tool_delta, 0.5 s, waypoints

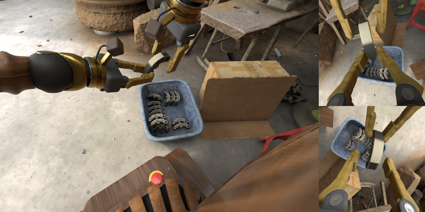R 16 221 331, -24 95 18, -55 -29 78, 54. L -36 251 304, 76 41 50, 50 12 -86, 19. Camera 660, 1 80 60, 100 -1 0

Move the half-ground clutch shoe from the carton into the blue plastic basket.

R496497501513506513500 L500499500501499505481
